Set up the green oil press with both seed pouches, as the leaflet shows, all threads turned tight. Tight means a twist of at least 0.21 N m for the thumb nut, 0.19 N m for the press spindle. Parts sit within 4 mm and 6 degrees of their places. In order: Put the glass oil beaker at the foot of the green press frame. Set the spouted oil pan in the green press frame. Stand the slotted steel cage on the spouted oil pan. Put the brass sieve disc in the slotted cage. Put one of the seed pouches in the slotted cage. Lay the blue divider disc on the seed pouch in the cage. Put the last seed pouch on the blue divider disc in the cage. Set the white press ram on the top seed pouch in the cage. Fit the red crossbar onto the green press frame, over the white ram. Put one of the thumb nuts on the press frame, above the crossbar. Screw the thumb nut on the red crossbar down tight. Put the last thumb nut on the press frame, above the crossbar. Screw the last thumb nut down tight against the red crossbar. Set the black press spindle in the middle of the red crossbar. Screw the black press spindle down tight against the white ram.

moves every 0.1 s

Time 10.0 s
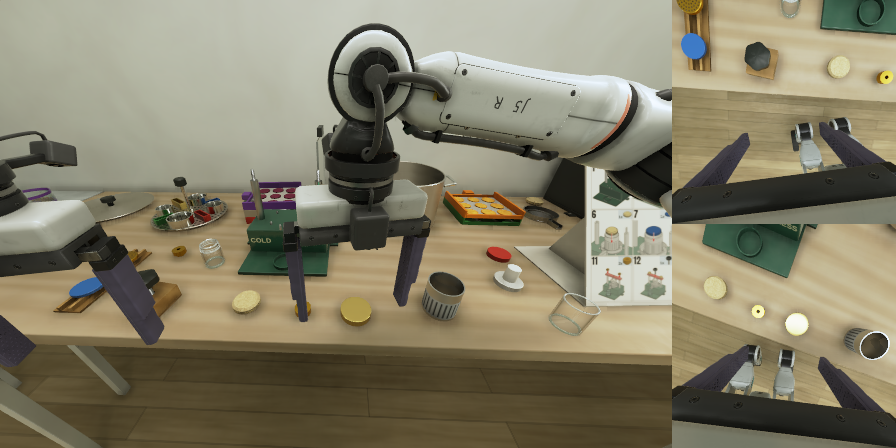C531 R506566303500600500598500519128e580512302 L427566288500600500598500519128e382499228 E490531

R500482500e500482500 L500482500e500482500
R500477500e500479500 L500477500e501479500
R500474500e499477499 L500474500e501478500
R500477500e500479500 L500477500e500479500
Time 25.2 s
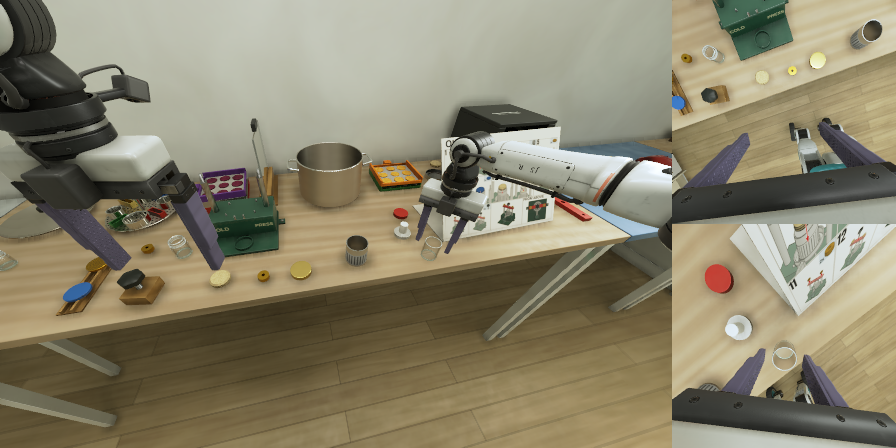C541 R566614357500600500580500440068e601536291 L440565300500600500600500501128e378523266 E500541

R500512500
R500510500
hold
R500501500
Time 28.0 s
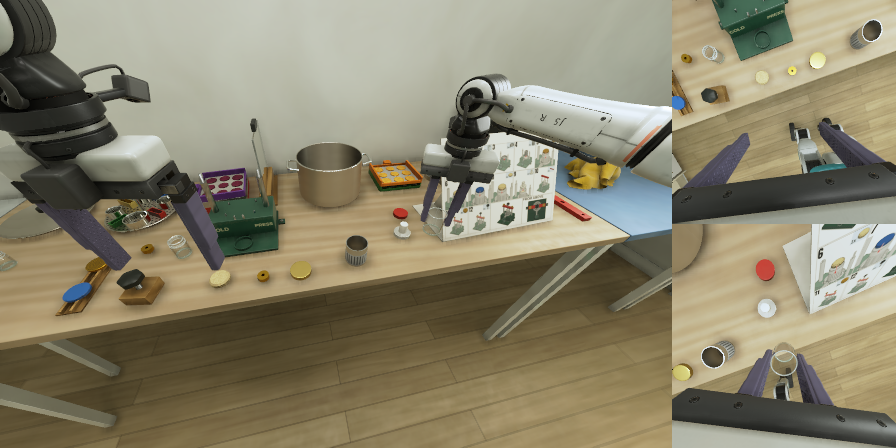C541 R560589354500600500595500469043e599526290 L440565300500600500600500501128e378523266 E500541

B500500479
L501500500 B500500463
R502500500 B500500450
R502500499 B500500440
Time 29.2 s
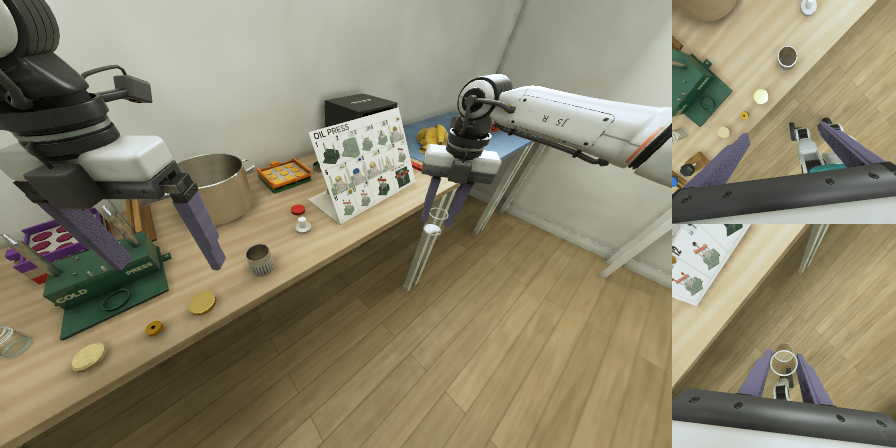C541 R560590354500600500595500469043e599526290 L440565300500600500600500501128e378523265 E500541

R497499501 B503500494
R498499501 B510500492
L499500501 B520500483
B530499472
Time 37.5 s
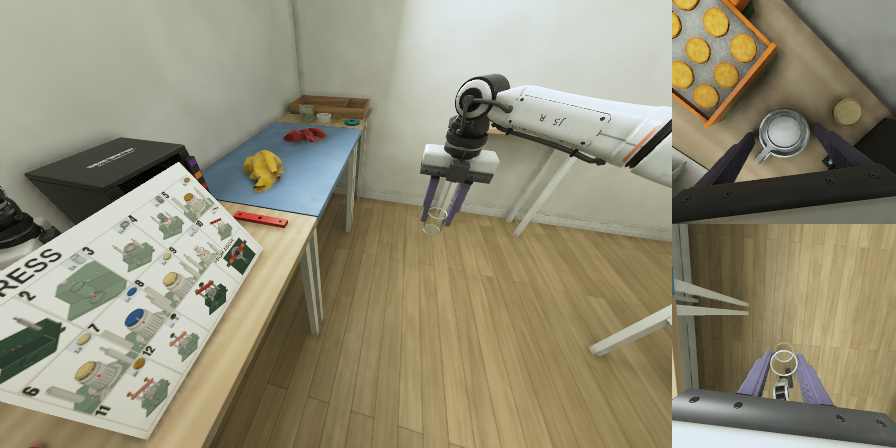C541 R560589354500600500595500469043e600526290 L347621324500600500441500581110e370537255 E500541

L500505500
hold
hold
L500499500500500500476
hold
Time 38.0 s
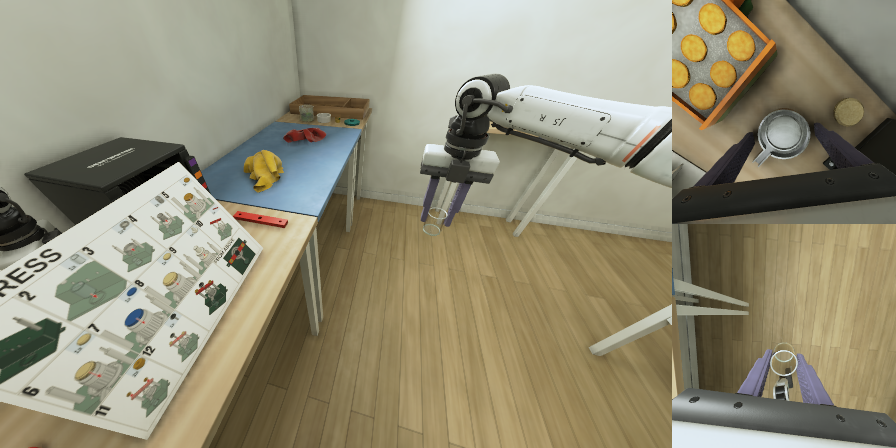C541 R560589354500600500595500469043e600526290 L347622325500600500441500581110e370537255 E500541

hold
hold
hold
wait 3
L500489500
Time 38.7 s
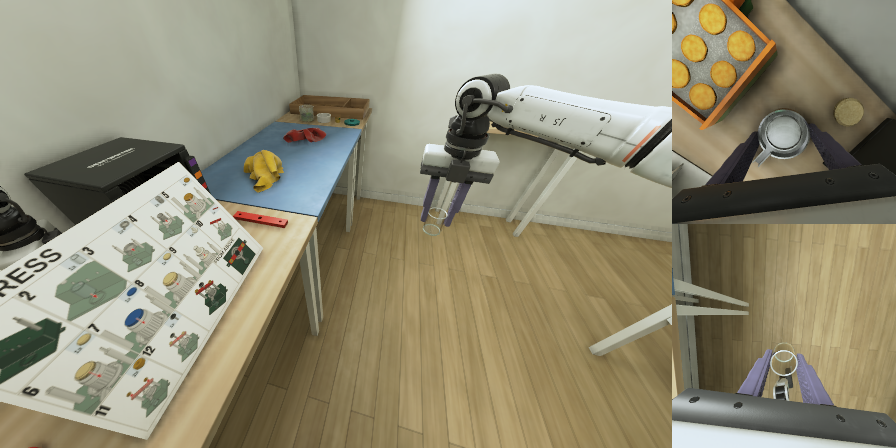C541 R560589354500600500595500469043e600526290 L347622324500600500441500581091e370537255 E500541

L500477500
L500466501
L501458500
L500453500
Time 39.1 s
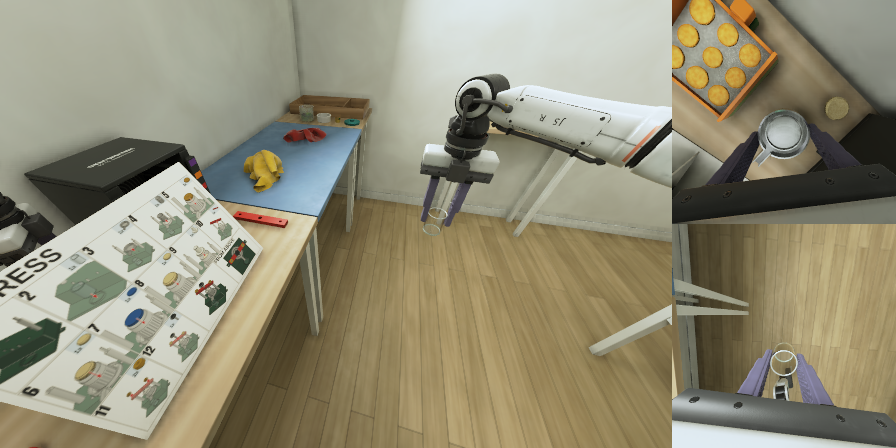C541 R560589354500600500595500469043e600526290 L347609324500600500441500581091e369534253 E500541

L500451500500501500500
L501451500500505500500
L503451500500509500500
L507451499500510500500
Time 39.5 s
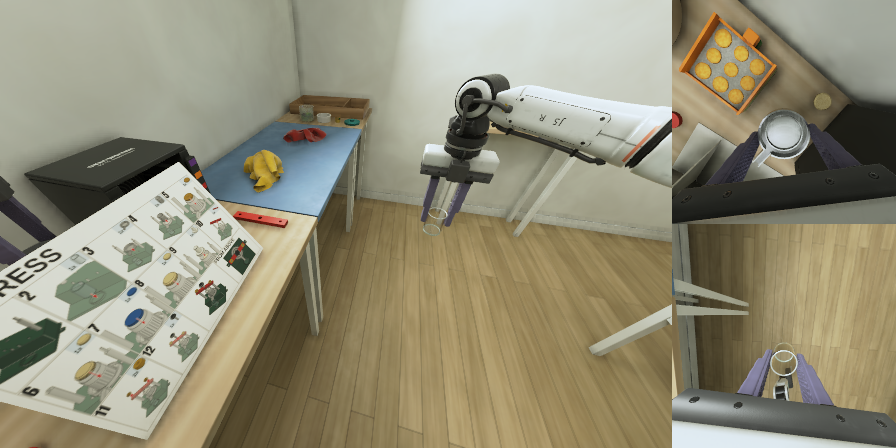C541 R560589354500600500595499469043e600526290 L347587324500600500447500585091e370528253 E500541

L512451498500510500500
L517452496500511500500
L522454495500511500500e503483500
L527458495499510500500e505482499
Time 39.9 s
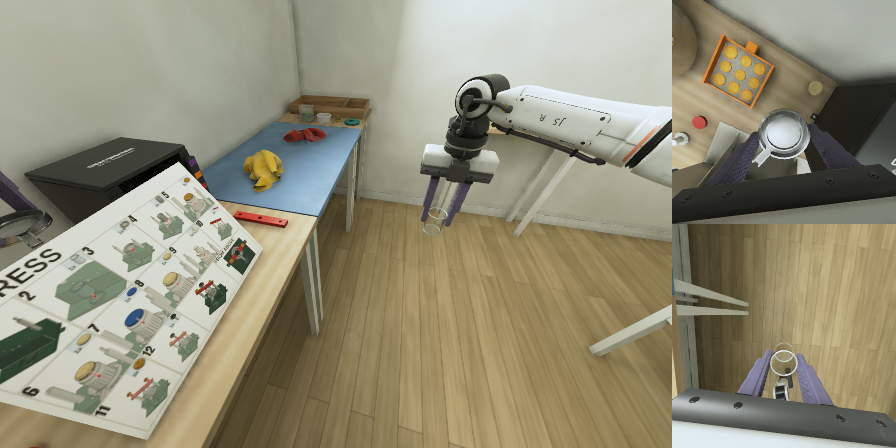C541 R560589354500600500595499469043e600526290 L353569323500600501460499592091e371521253 E500541

L533463494499510500500
L538468492500511500500
L541471492500511500500
L544476491500510499500e502488497
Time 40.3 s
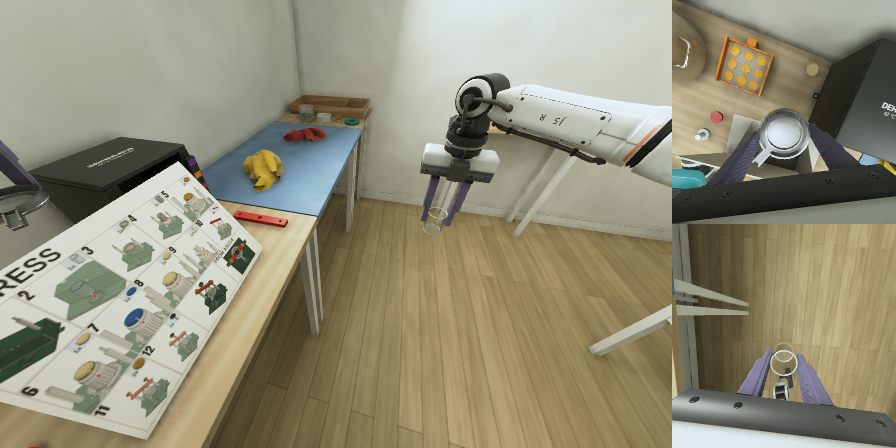C541 R560589354500600500595500469043e600526290 L370552320499600500477500597091e372516252 E500541

L547481491500510499500e503486496
L548487490499511499500e504486496
L549493490499511499500e504488498
L550500491500510499500e503492500
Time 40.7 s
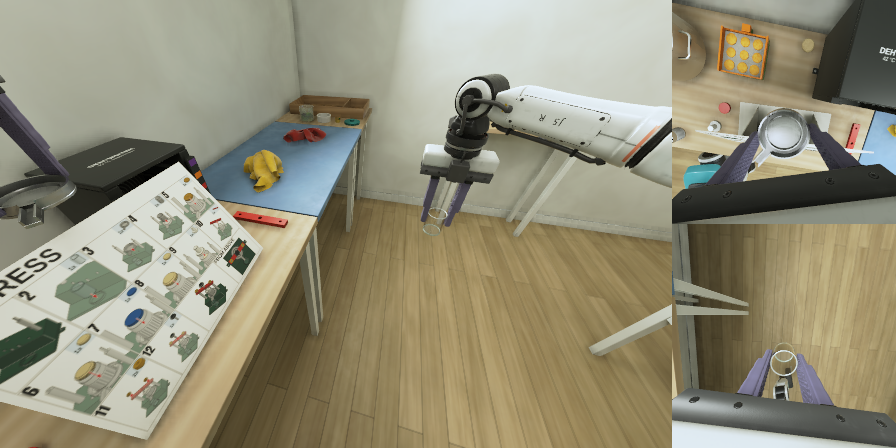C541 R560589354500600500595499469043e599526290 L391546316500600500493500600091e374511250 E500541

L549506491500510500500e503495502
L546510491499510499500e504497505
L543513492499509499500e504498506
L537515493500508499500e503499506
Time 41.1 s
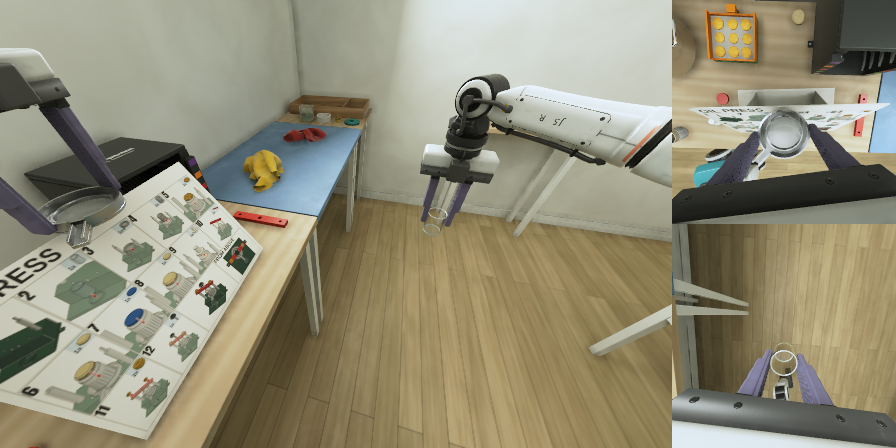C541 R560589354500600500595499469043e600526290 L411550312499600500508500600091e375509252 E500541

L529516495500507499500
L520517497500505499500
L512517498500503499500
L506510499
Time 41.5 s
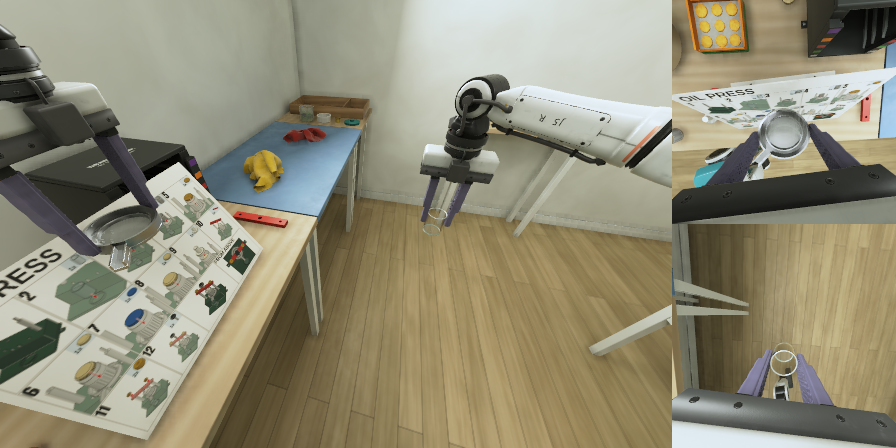C541 R560590354500600500595500469043e600526290 L421558311499600500517500599091e375510254 E500541

hold
hold
hold
B498500499
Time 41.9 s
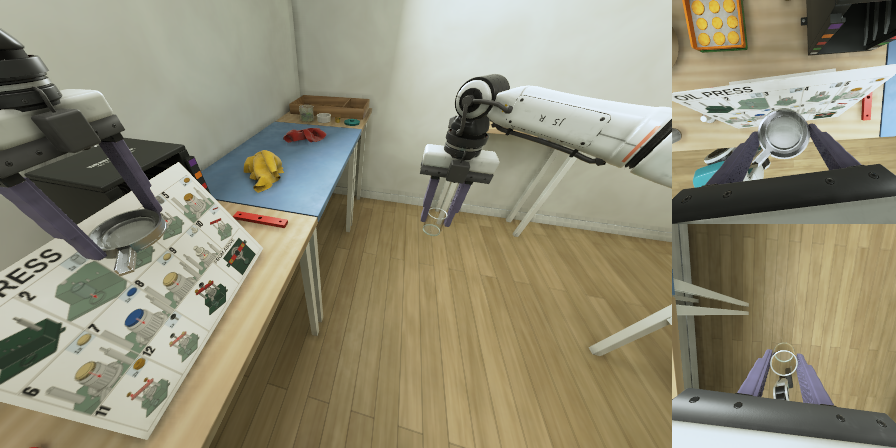C541 R560590354500600500595500469043e600526290 L421558310500600500517500599091e375510254 E500541

B494500498
B488500495
B481500492
B475500490
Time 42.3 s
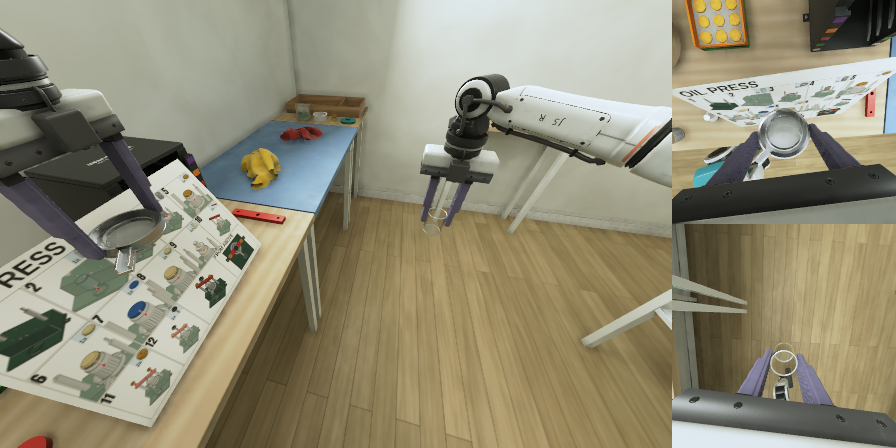C542 R560590354500600500595499469043e599526292 L421559310500600500517500599091e375510255 E500541

B469500487
B463501485
B457501482
B452501480
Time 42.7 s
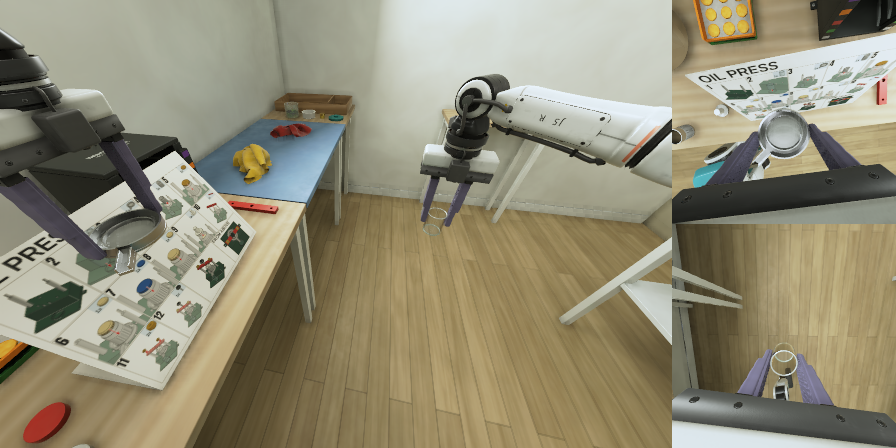C542 R560590354500600500595499469043e600526290 L421559310500600500517500599091e375510254 E500541

R501499499 B448501478
B444501477
B440501476
B437502474
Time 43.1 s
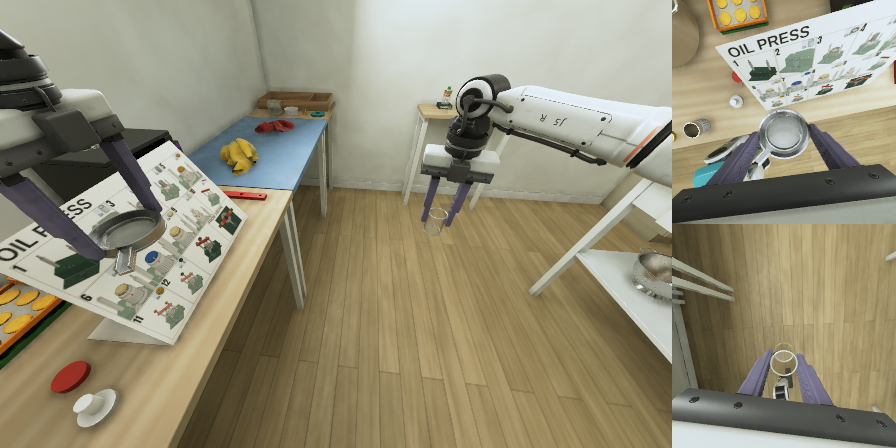C541 R560590354500600500595500469043e599526294 L421558310500600500517500599091e375510256 E500541

B434502472
B432502471
B430502471
B429502471
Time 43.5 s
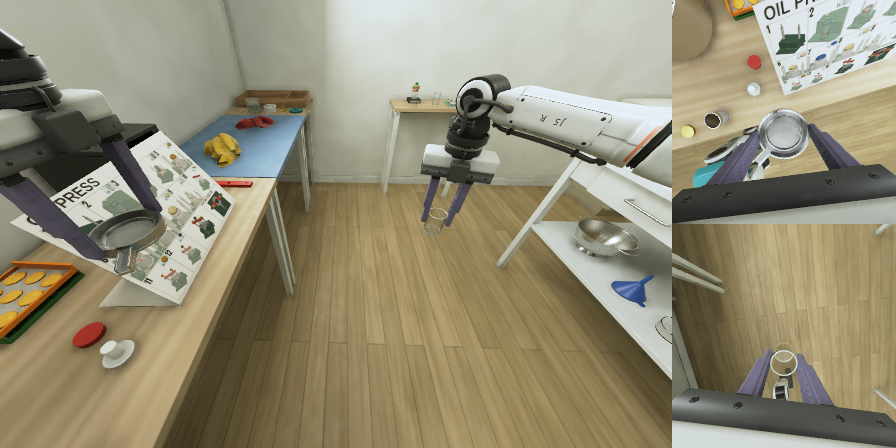C541 R560590354500600500595500469043e599526295 L421558310500600500517500599091e375510257 E500541

B429502471
B429502471
B429502471
B430501471
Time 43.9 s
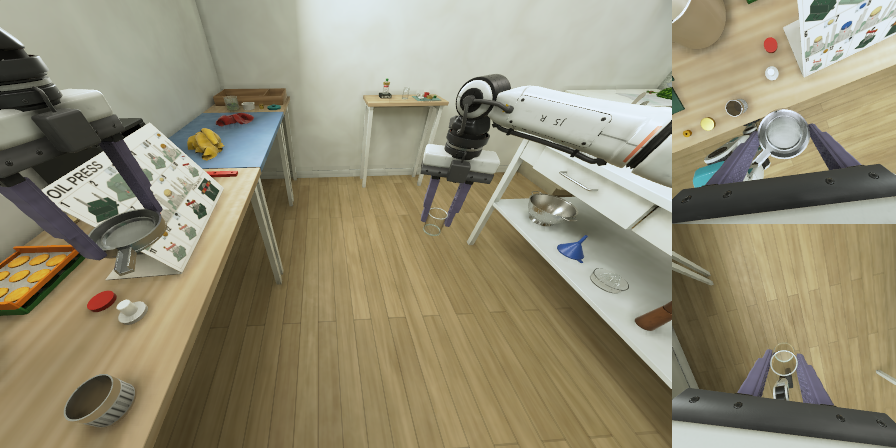C541 R560590354500600500595500469043e599526295 L421558310500600500517500599091e375510257 E500541

B433501472
B435502473
B438502474
B441501475
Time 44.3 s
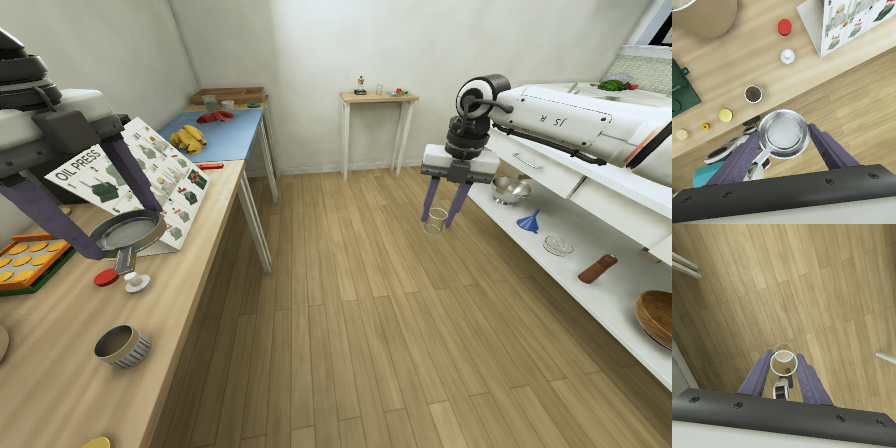C541 R560589354500600500595500469043e599526294 L421558311500600500517500599091e375510256 E500541

B446501477
B450501479
B455501481
R499500500 B460501484
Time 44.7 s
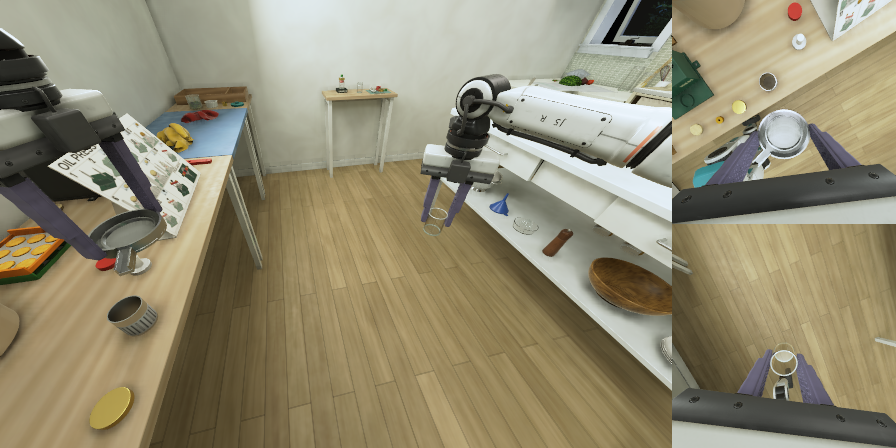C541 R560589354500600500595500469043e599526293 L421558311500600500517500599091e375510256 E500541

B465501486
B471500488
B477500490
B483500493
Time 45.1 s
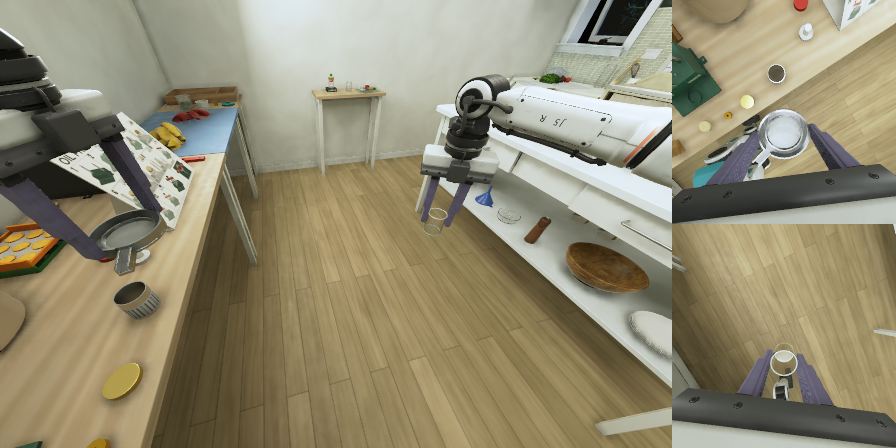C541 R560589354500600500595500469043e599526292 L421558311500600500517500599091e375510255 E500541

B490500496
hold
B500500504
B500500511
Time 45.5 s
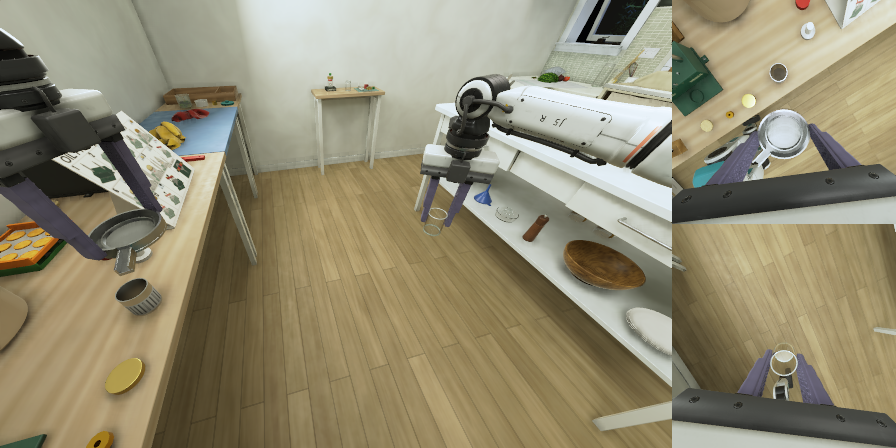C541 R560590354500600500595500469043e600526289 L421558310500600500517500599091e375510254 E500541

B500500519
B500500527
R499500501 L499499499 B500500534
R499500501 B499500541
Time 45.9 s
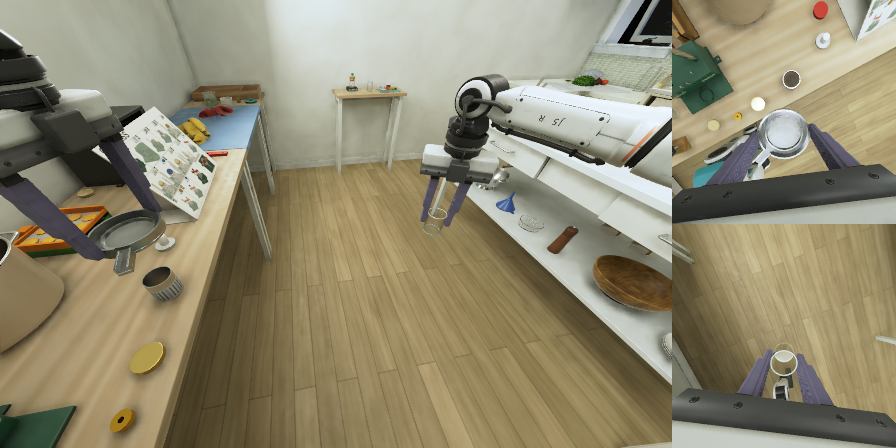C541 R560590354500600500595500469043e599526290 L421558310500600500517500599091e375510254 E500541

B499500548
R499499499 B500500554
B500500559
L499499500 B500500564
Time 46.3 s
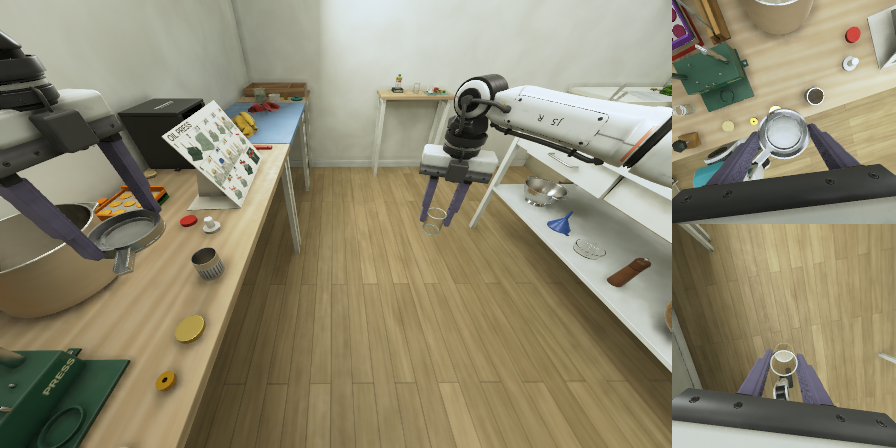C541 R560590354500600500595499469043e599526290 L421558310500600500517500599091e375510254 E500541

B500500569
B500500573
R499500500 B500500576
B500500579
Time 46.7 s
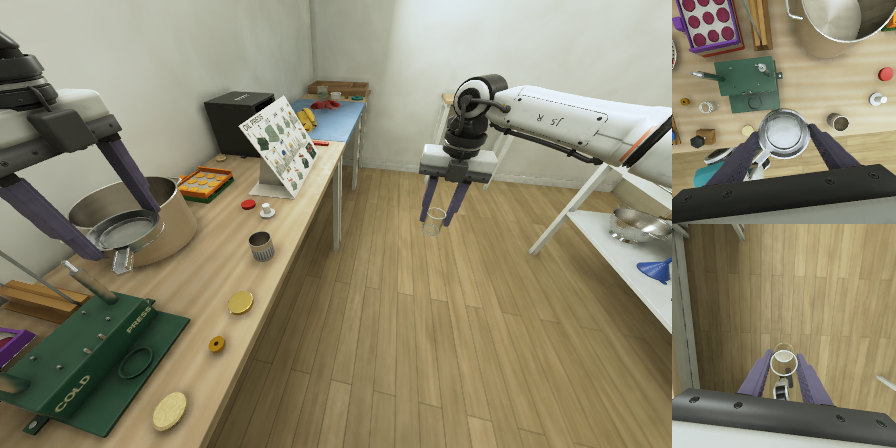C541 R559590354500600500595499469043e601526287 L421558310500600500517500599091e376510257 E500541

B500500581
B500500581
B500500581
B500500581
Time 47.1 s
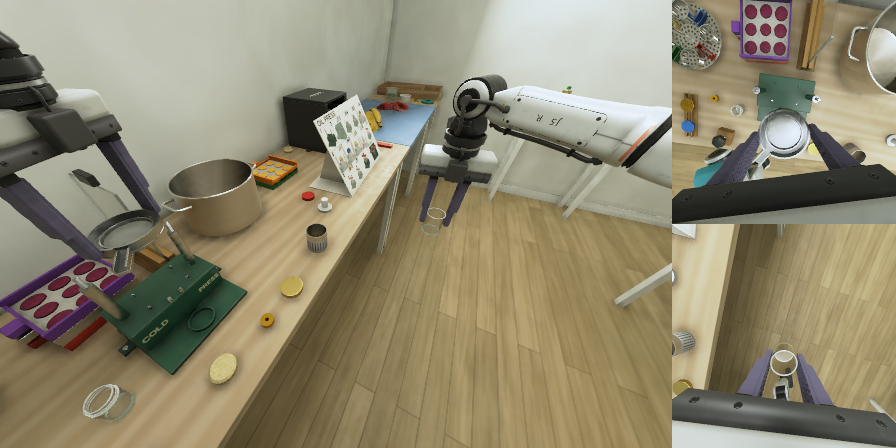C541 R559590354501600499595499469043e601526287 L421558310500600500517500599091e376511257 E500541

B500500580
B500500577
B500500574
B500500571
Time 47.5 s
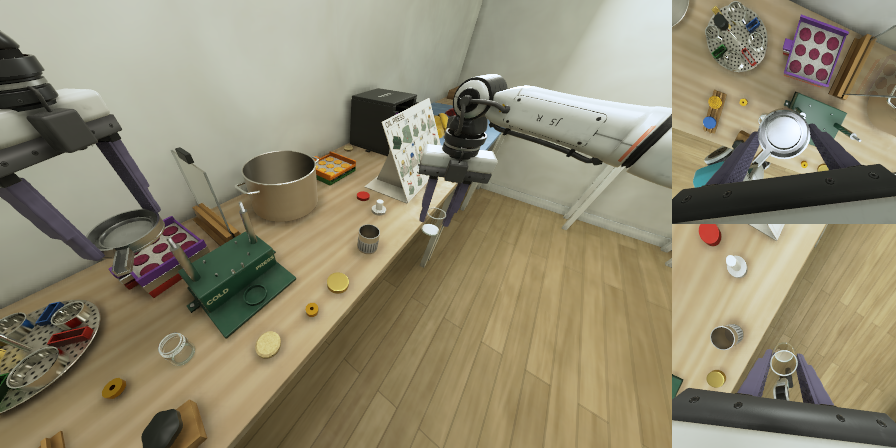C541 R559590354501600499595499469043e599526291 L421558310500600500517500599091e375511253 E500541

B500500567
B500500562
R501499500 B500500556
L501499500 B500500550
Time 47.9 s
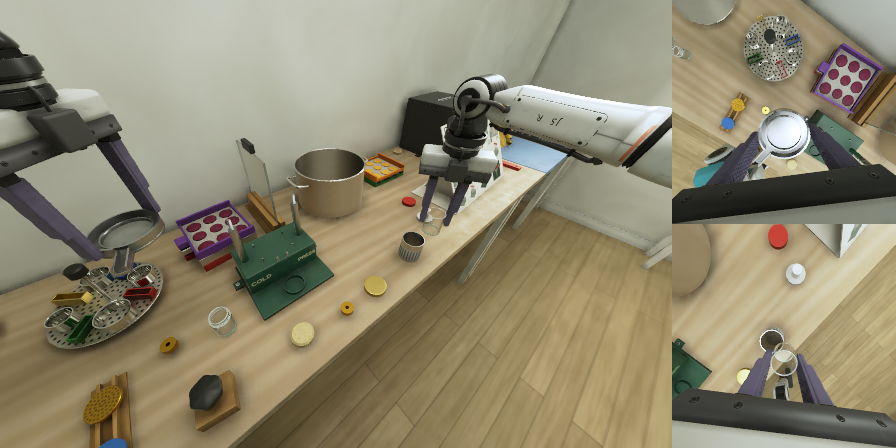C541 R559589354501600500595499469043e601526289 L421558310500600500517500599091e376511256 E500541

B500500544
B500500537
R501500499 B500500530
L501499500 B500500523
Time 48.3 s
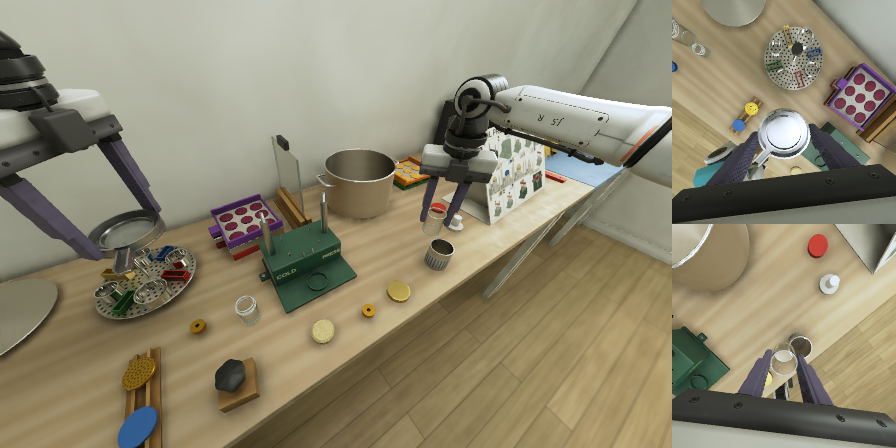C541 R560589354501600500595499469043e600526289 L421558310500600500517500599091e376510255 E500541

B500500515
R501500500 L501499501 B500500507
hold
hold
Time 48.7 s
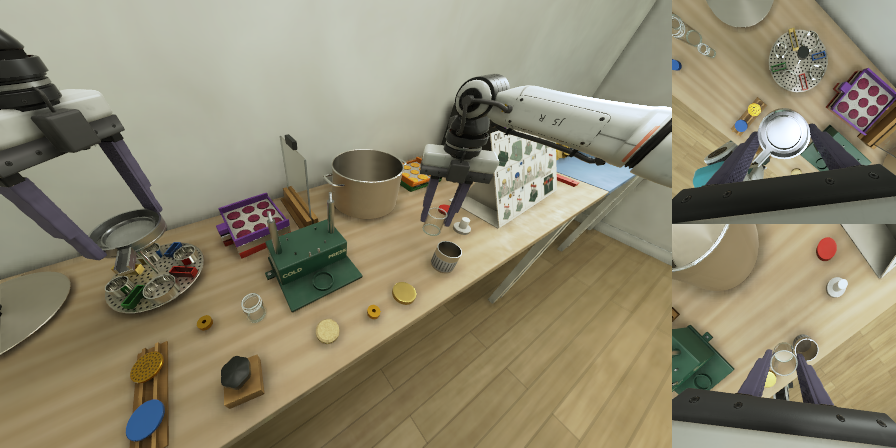C541 R560589354500600500595500469043e599526290 L421558311500600500517500599091e375510254 E500541

hold
hold
R490501497500498500500
R479503493500496500500
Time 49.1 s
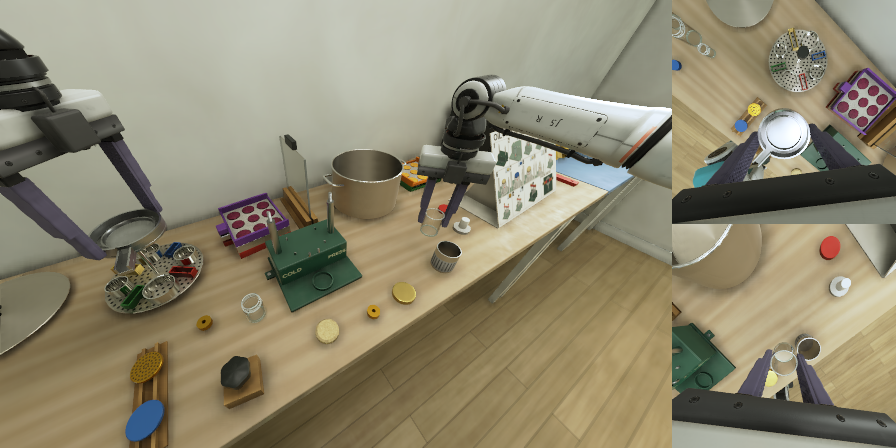C541 R557590353500600500596500471043e599526290 L421558311500600500517500599091e375510254 E500541

R469504490500494500500
R463505489500493500500
R458506487500492500500
R454506486500492501500
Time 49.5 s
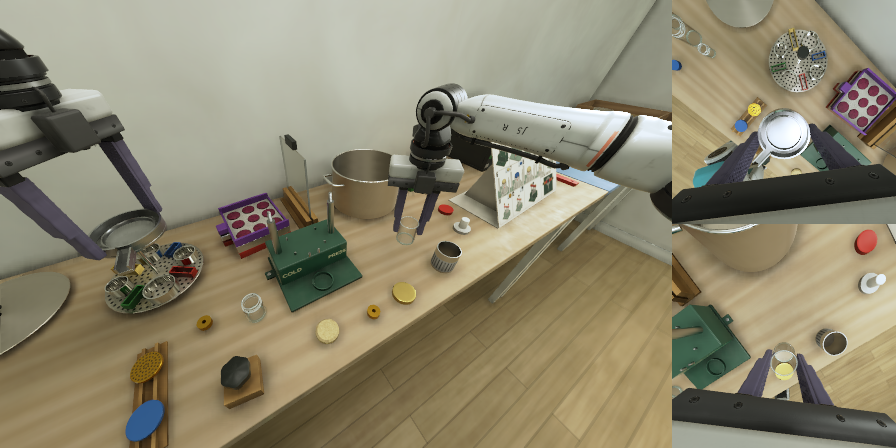C541 R540592347501600500598499482043e594527293 L421558311500600500517500599091e375510254 E500541

R453506486500492501500
R453506485500491500500
R453506485500491500500
R453506486500491501500
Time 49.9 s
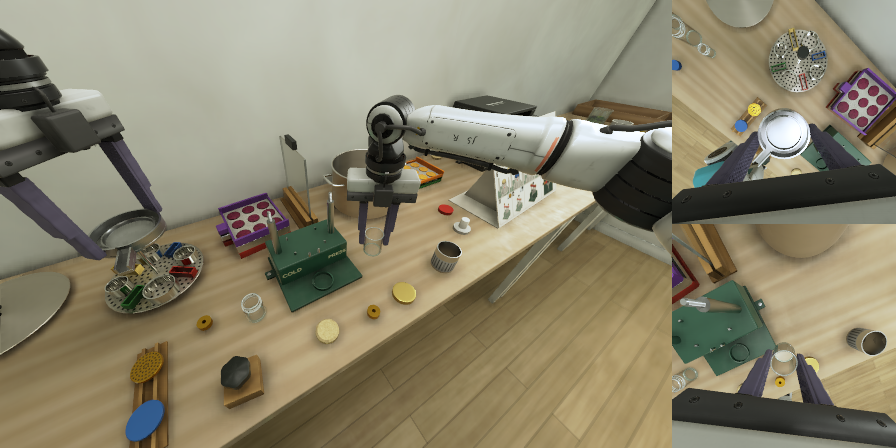C541 R522595341501600500600499494043e582528298 L421558311500600500517500599091e375510254 E500541

R454506486500491501500
R455507486500492500500e468500506
R460508487500493500500e468499505
R465509490500493501500e474503503
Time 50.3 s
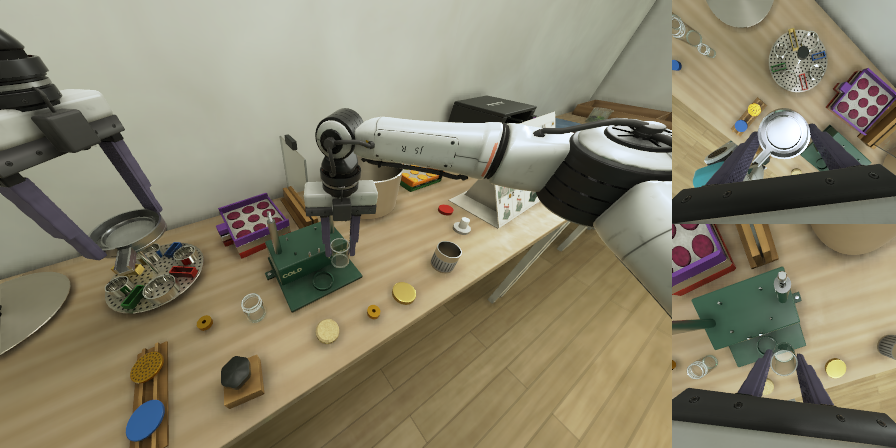C541 R502598335501600500600499506043e568528300 L421559311500600500517500599091e375510254 E500541

R472511492500494501500
R479513493500496500500
R487513496500497500500
R493511498
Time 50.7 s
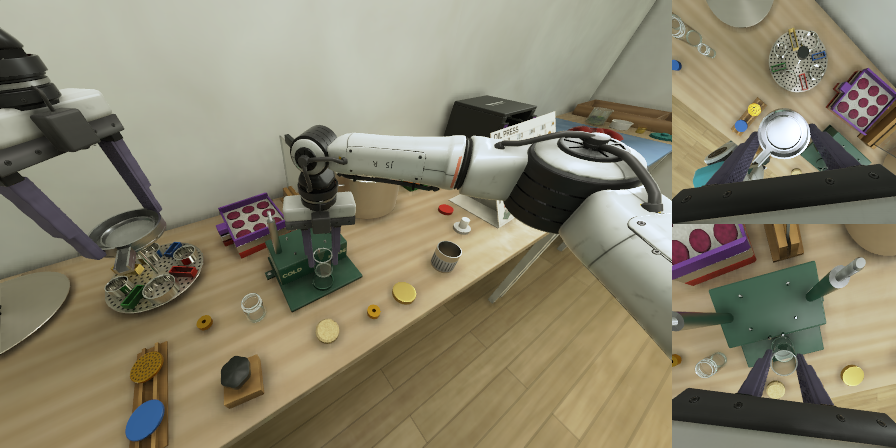C541 R492604332501600500599499513043e560531301 L421558311500600500517500599091e376510254 E500541

R497507499500499501500
hold
hold
hold
hold
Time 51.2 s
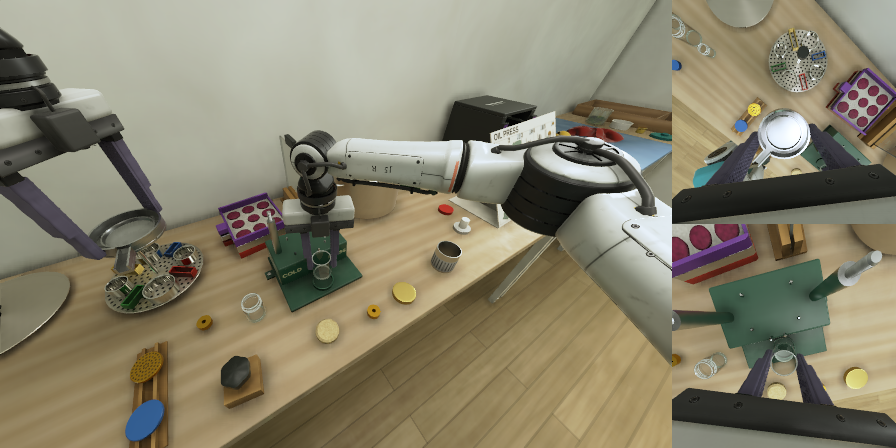C541 R492605332500600500599500514043e560532301 L421558311500600500517500599091e375510254 E500541

R500505500
R500511499
R500514499
R501514500
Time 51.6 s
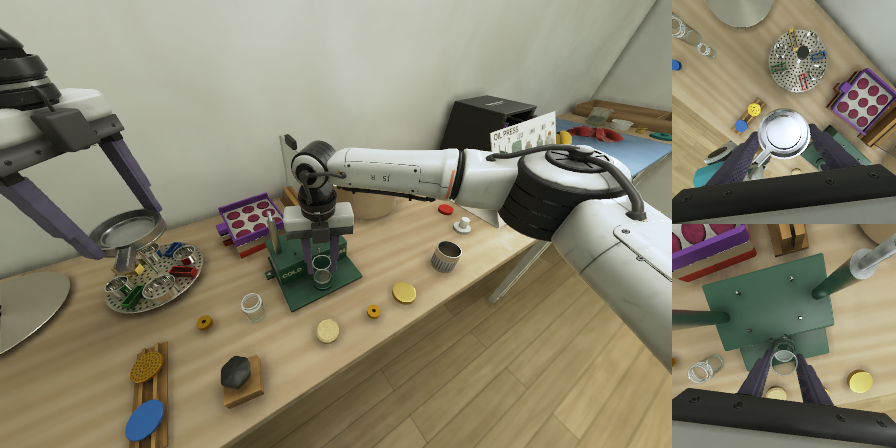C541 R491609332500600500599500514043e560534301 L421558311500600500517500599091e375510254 E500541

R501511500
R500507500
R500506500
R500505500
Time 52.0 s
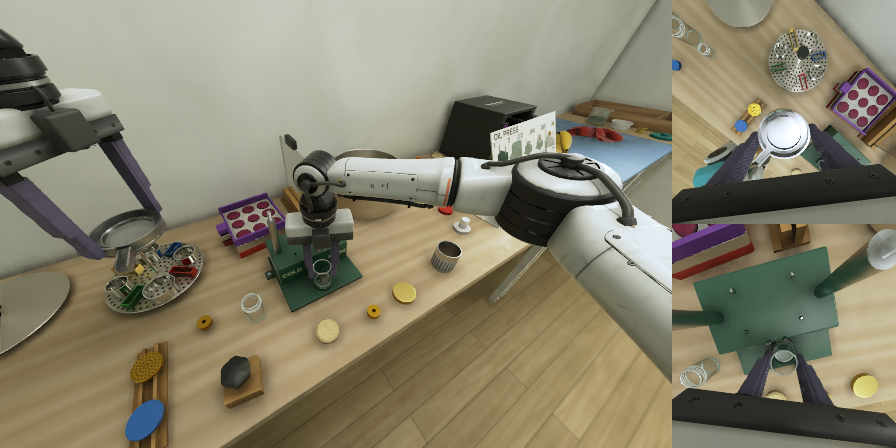C541 R492614332500600500599500514043e560536301 L421558311500600500517500599091e375510254 E500541

R500504500
R500503499
R500502499
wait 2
R500500500500500500515
hold
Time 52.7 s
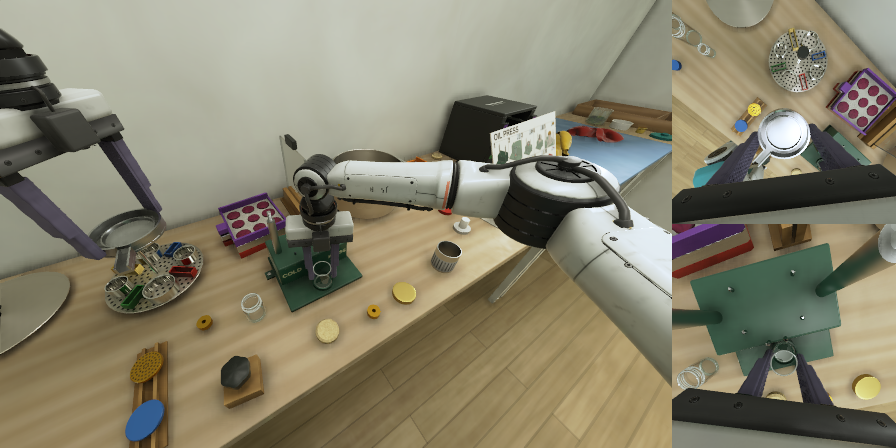C541 R492615332500600500599500514043e560537301 L421558311500600500517500599091e375510254 E500541

hold
hold
hold
hold
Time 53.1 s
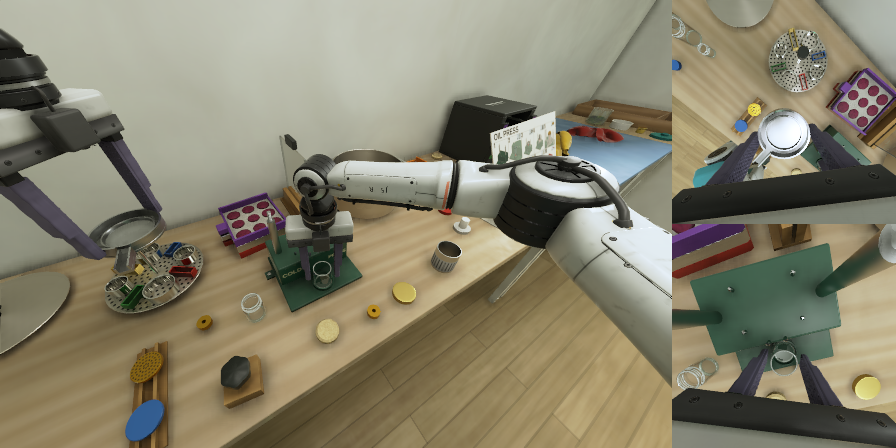C541 R492615332500600500599500514058e560537301 L421558311500600500517500599091e375510254 E500541

R501494500 L505498503
R501483500 L514497509
R505474501500501500500 L524496516
R513470503500503500500 L532494522
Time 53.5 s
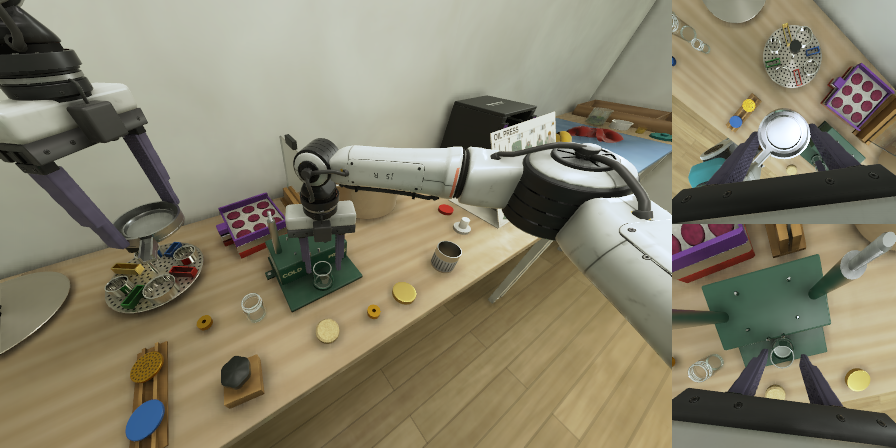C541 R493606332500600500599500513058e561534301 L429557316500600500517500599091e379508259 E500541

R526475505500505500500 L538494526
R539484507500507500500 L542493528e534484530
R548493509500508500500 L543493529e538485529
R551498510500509500500 L543493529e541489528
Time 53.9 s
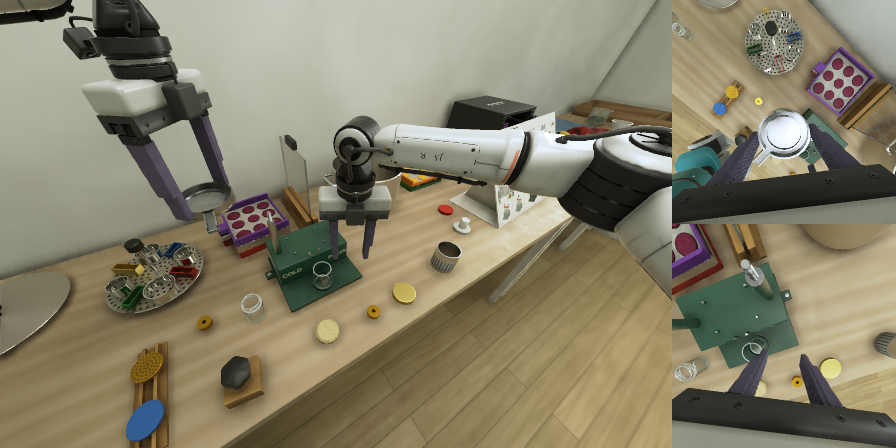C541 R511601336499600501600501502058e575530300 L447555329500600500517500599091e394501273 E500541

R551500509499509499500 L543493529e543493527
R550500509499509499500 L543494530e546495525
R550501510500509500500 L542498529
R551501510500508500500 L542505529
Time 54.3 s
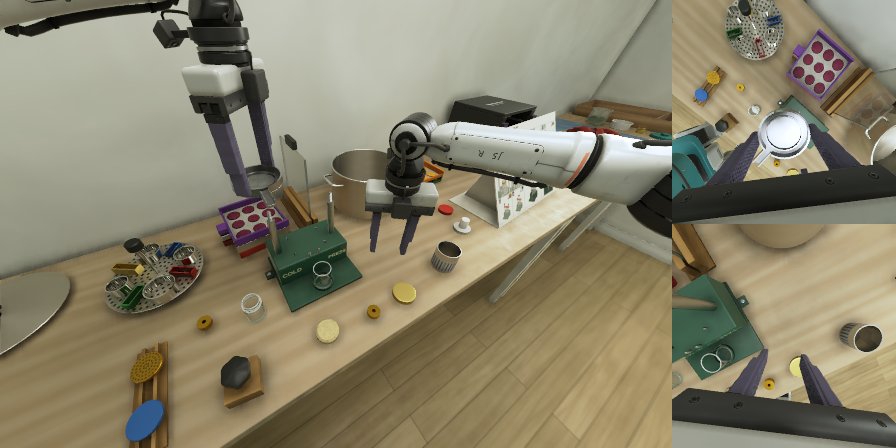C541 R533601340500600500599500488058e591530295 L466553342500600500517500599091e415499285 E500541

R551500509500508500500 L539515527
R550500509500509499500 L533528523
R548500509500509499500 L523538517
R546500509500508499500 L513545511
